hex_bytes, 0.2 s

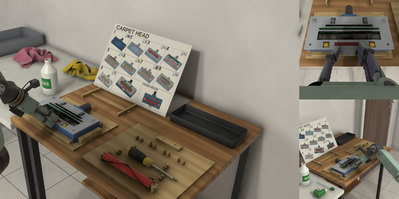R -340 650 1019, 42 77 49, 76 0 -65, 50. Base. Camera 706, 2 48 87, 100 -4 0

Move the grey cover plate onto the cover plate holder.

800800800800800800EA1800800800
